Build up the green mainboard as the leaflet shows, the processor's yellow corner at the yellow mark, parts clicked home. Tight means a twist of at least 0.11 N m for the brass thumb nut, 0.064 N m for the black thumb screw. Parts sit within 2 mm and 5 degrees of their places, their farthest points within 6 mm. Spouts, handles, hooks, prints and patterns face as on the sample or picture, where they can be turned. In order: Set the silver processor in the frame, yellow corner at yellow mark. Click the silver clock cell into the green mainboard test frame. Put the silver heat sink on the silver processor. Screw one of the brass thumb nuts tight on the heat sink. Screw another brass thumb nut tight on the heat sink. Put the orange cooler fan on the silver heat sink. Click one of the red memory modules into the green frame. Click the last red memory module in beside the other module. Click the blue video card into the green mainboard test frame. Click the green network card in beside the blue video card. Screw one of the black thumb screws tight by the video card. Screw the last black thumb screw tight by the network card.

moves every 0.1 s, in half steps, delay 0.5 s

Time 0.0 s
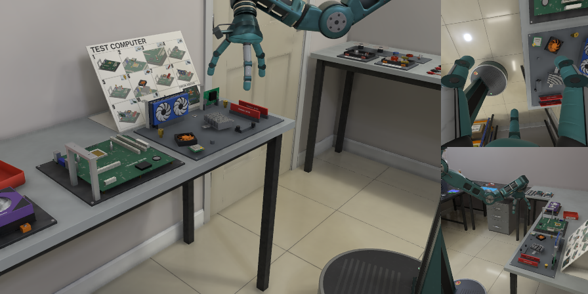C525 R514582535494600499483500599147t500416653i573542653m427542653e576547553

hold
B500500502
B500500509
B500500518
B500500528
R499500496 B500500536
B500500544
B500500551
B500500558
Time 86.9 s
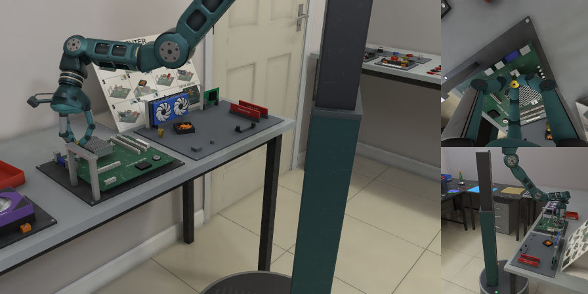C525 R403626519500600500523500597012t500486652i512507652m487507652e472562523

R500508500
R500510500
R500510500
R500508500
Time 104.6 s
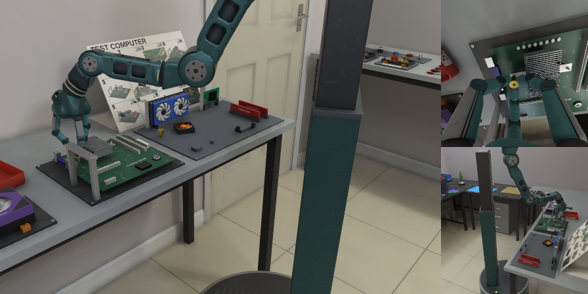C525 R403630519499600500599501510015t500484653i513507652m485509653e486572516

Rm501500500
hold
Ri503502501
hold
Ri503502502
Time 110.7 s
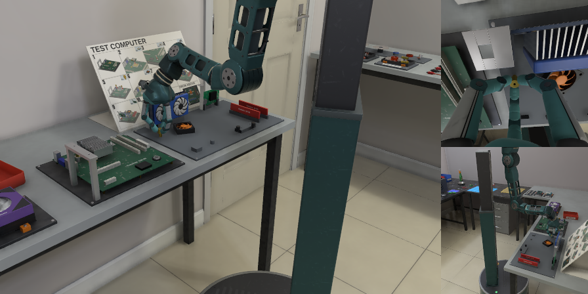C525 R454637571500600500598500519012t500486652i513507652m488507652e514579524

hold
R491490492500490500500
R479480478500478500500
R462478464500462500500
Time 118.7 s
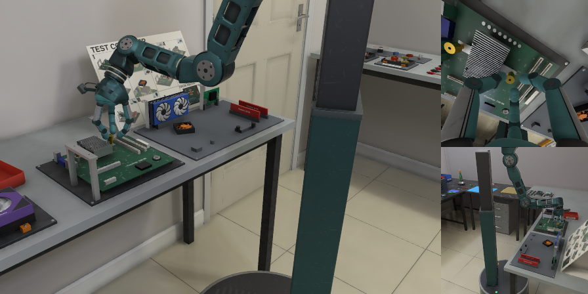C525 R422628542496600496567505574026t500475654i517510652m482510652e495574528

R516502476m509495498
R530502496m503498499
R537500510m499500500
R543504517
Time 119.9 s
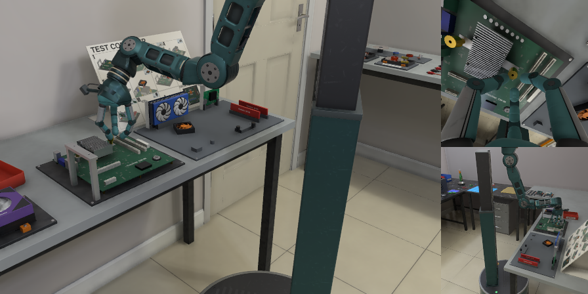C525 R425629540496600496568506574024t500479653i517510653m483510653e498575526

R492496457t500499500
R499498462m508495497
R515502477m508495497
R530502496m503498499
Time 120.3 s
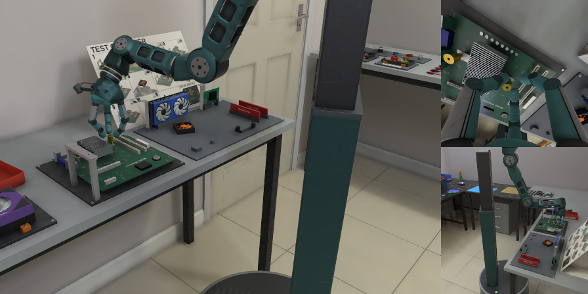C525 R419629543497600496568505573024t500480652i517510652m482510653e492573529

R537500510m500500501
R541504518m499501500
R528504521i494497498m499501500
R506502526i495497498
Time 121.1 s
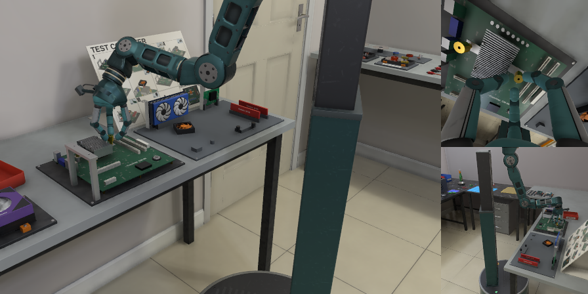C525 R424629537496600496568506573026t500480652i521512653m483510653e498575525

R476498484
R486496465t500501500
R494496455t500499500
R499498459t500499500m508495498
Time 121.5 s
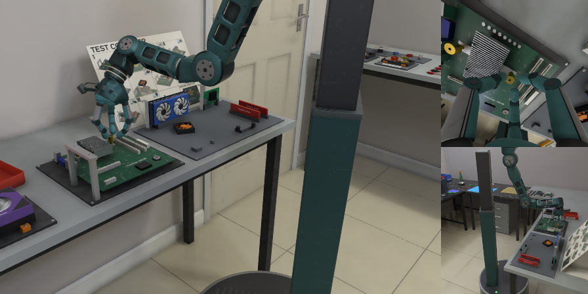C525 R422629542496600495567506574026t500476653i517510652m482510652e495574528

R513502476m508495498
R530502496m503498499
R537500510m500500499
R541504518m499501500
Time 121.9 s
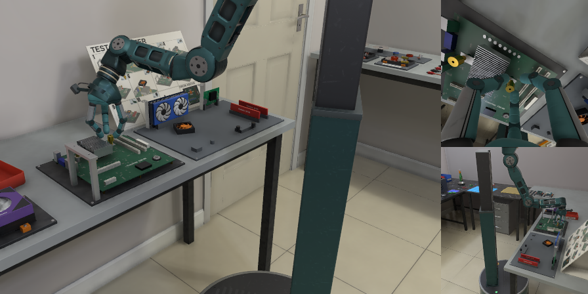C525 R418629541497600496568505573028t500481652i518510653m476514654e491572528

R532506523i495497498
R513504525
R499500517i498499499
R495502509
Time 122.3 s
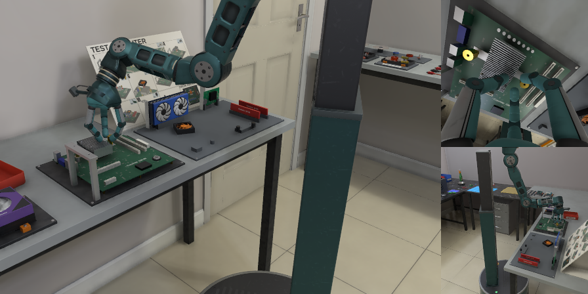C525 R420628535496600496568506574024t500480652i519511653m484509652e495575525

Rt500503499
Ri501500500
R495500509t500504499
R484500518
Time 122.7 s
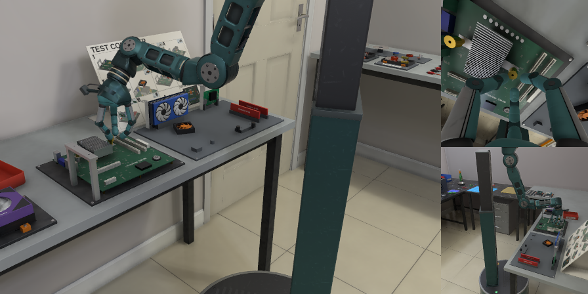C525 R425629540496600496568506574024t500478653i517510652m483510652e498575526

R471502527
R461502525t500505499
R460504515
R471504488t500504499
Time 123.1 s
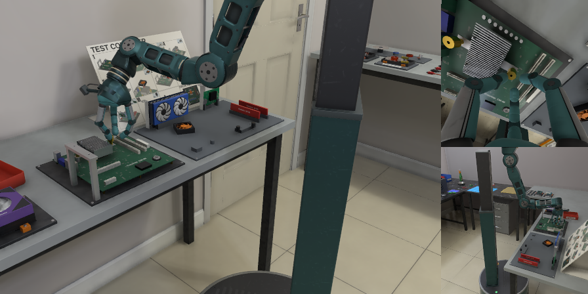C525 R425629540497600495567506574024t500478653i517510652m483510652e498575526

R483498467t500499500
R494494455t500498500
R502498446m506496498
R511500451t500498500m508496498
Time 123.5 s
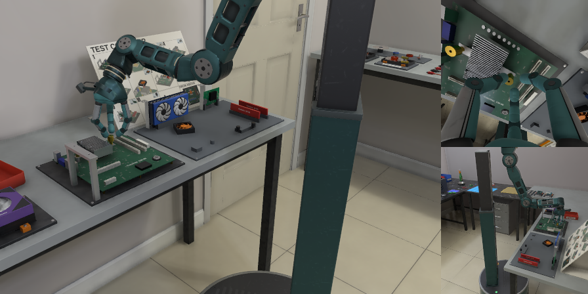C525 R421628543496600496567506574024t500480653i518510652m483510652e493573529

R524502479
R535502507m501500500
R540504523
R538508533i496498499
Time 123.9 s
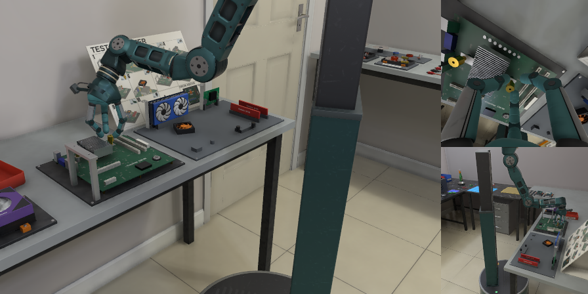C525 R418628542497600497568504574027t500481652i518510652m477513654e491573528

R521510532i497498500
R487502529i498499500
R469502526i500500501
R461502522t500505499i501500500
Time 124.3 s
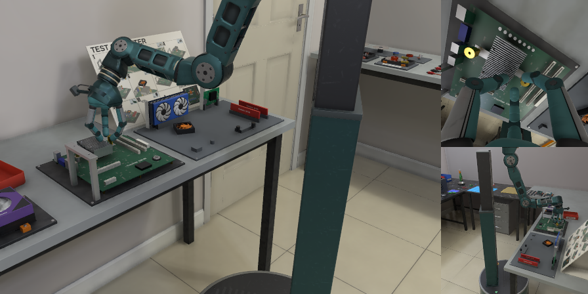C525 R420628535495600497567506574025t500479652i520512653m484509652e496575525

R456500519t500504500
R471502493
R483498470t500500501
R492496457t500499500
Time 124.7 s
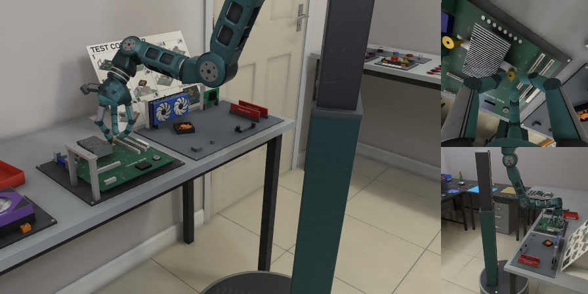C525 R425629540497600495567506574025t500476653i517510652m483510652e497575527

R500498450m507496498
R511500454m509495497
R526502484m505497498
R535502507m501500500
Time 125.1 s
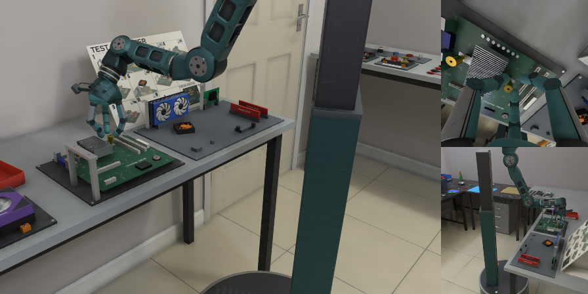C525 R418629543498600496568505573026t500481652i517510652m478512654e491572529

R541504523i498499500
R540508532
R535506539i499500500m499501500
R511504535
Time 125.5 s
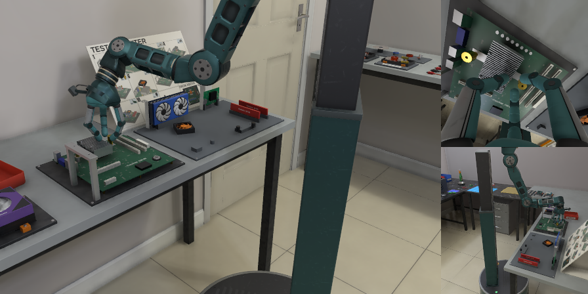C525 R419628535497600496568505574024t500480652i518510652m482510652e494574525

R477498532
R463502521t500507498
R458502512t500509497i501500500
R485502489505502496500
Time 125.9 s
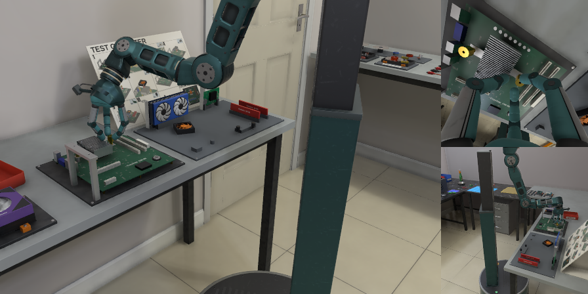C525 R422628538495600496567506574022t500480652i517510652m483510652e497575525

R512496474508496494500t500501500
R517496473507472496500t500498501
R507498481502446499500t500498501
R498504494500434500500
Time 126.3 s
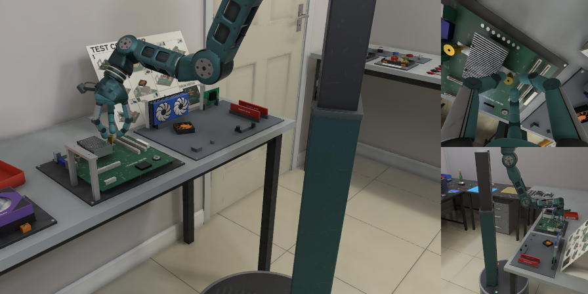C525 R421628543496600496567506574025t500477653i517510652m482510652e493573529

R496508501500438500500
R498506504499462498500
hold
R502500499500498500500t500498501
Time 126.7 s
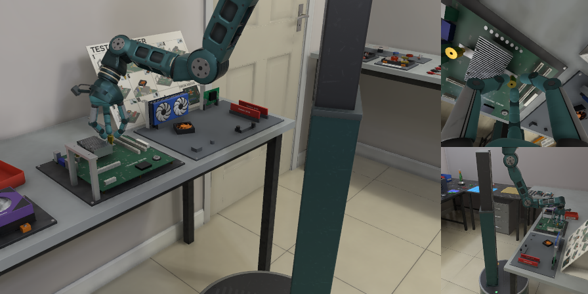C525 R421629540500600500561500579023t500481652i518510652m482510652e492573527

hold
Rt500498501
hold
Rt500504500i496497500m504498500
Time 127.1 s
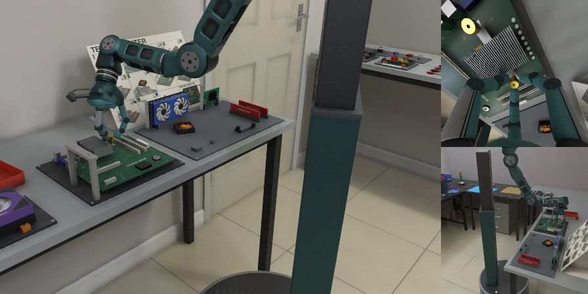C525 R420630539500600500524500597023t500481652i518510652m482510652e485569530

hold
Rt500505500i496497500
Rt500505500i495497500m499500500
Rt500499500i495497500
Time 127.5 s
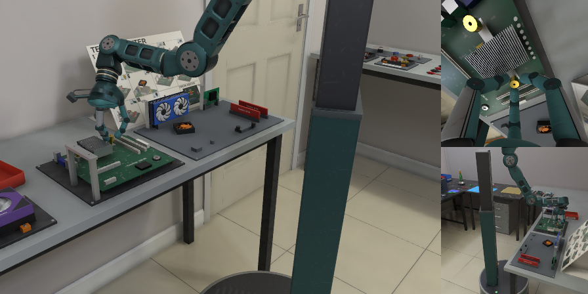C525 R421629539500600500523500597023t500481652i518510652m482510652e485569530

Rt500499500i495497500
Rt500509496i491495494m511494495
Rt500517492i482490487m520489489
R502500499500514500500
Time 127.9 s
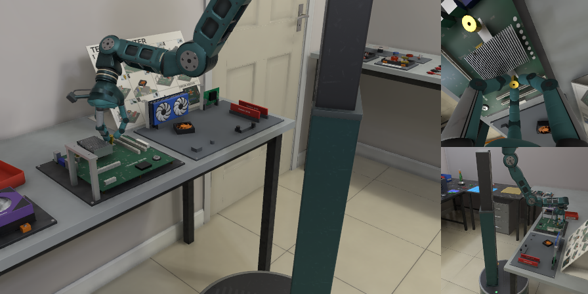C525 R421630539500600500523500597016t500484652i514508653m484509653e485569530

R502500499500542500500t500517491i481489486m520488488
R503500500500562500500i481489487
R502500499500568500500t500519490i479488485m523487486
R502500499500570500500t500521488i477487483m526486483
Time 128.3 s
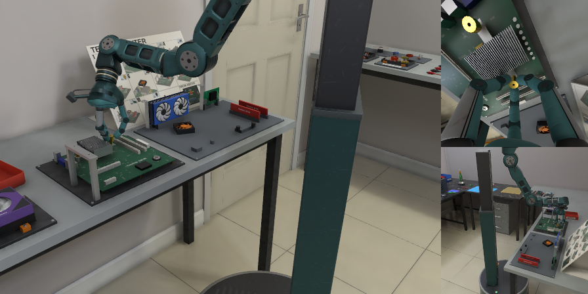C525 R421630539500600500523500597014t500485653i511506653m484509652e485569530

R502498499500572500500t500523486i475485480m528484480
R502498496500572500500i475486481
R502500496500570500500
R500498497501572502500t500522487
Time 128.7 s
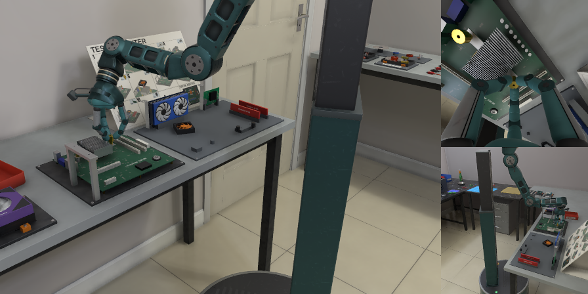C525 R421630540500600500548500588011t500486652i510506651m485508652e490572528

R500498497501572502500
R499498496501558502500
R499498496500532500500
hold
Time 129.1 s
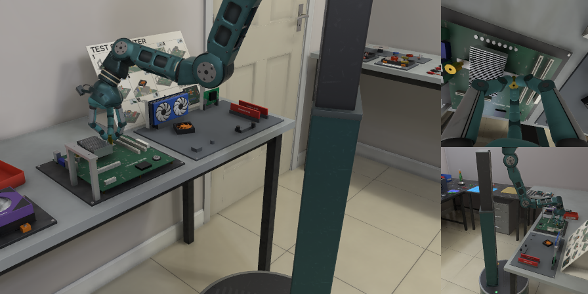C525 R421630540500600500586500552010t500487652i510506651m485509652e497575524

hold
R500500497500500500500
Ri475486481m529485480
Rm529485479
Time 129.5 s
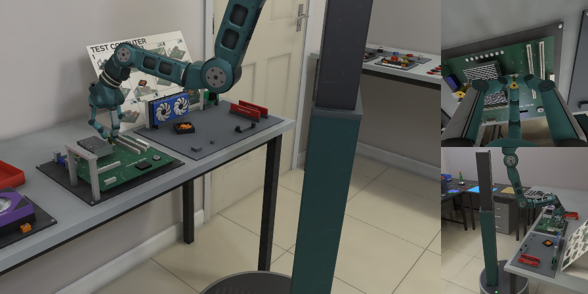C525 R421630540500600500600500506010t500487652i510506651m485508652e501577521

Rm529485480
Rt500520488i477488484m527486482
Rt500509496i489494494m513493494
Rt500499500i500500501m500500501
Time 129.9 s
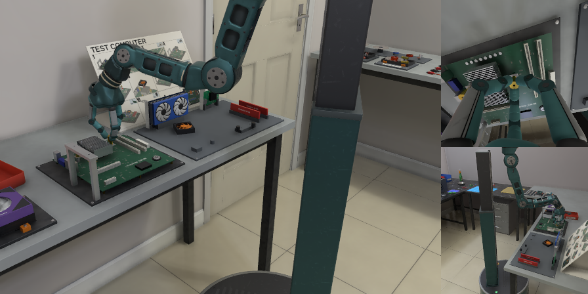C525 R421630540500600500600500503010t500487652i510506651m485508652e501577520

Ri501500500m499500500
Rt500499499i501501499m499501499
Rt500499499i501501499m499501499
Rt500497499i502501499m497502499
Rt500494500i506504500m495503500
Ri507504500m497502501
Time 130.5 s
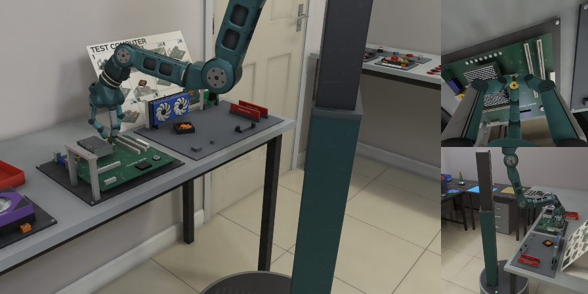C525 R421630540500600500600500503013t500485653i511506653m484509653e501577520

Rt500496501m499500501
Ri502501501
hold
Rm501499500
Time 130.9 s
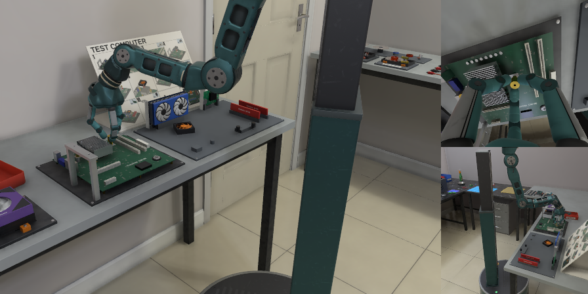C525 R421630540500600500600500502019t500483651i514508652m482510652e501577520

hold
hold
R499494498
R497490497500502500500
R499484498
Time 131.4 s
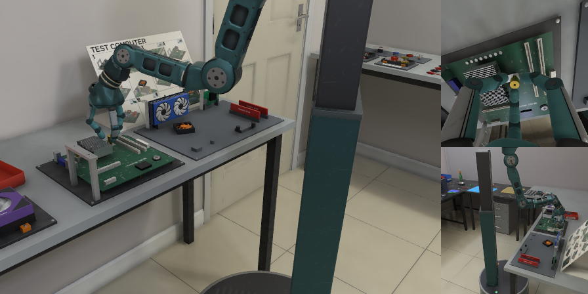C525 R421630540500600500600500502027t500478652i519511653m481511653e501577520

R500482500
R500480500
R500484500
R498490501
hold
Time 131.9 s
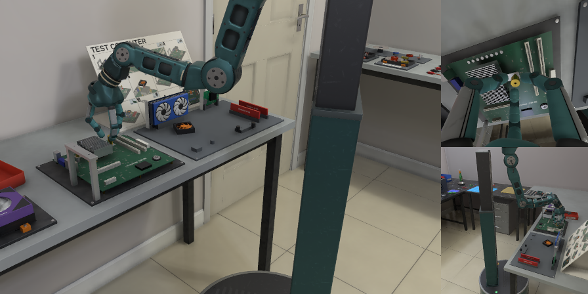C525 R421628539500600500600500501027t500478652i519511653m481511653e501577520

R500500500
hold
R502498499t500497500i502501500m498501500
R507486505502500506500t500492500i507504500m493504500
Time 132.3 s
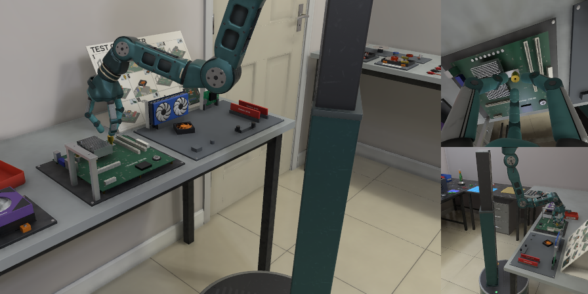C525 R421625539500600500600500501027t500478652i519511653m481511653e501577520

R517476514503498513500t500487500i512507500m488507500
R542486535512492529500t500484500i515509500m485509500
R568500556520488543500t500482500i516509500m484509500
R582508567526488543500t500485500i513508500m486508500
R585514570528488534500t500491500
R580518571526490515500
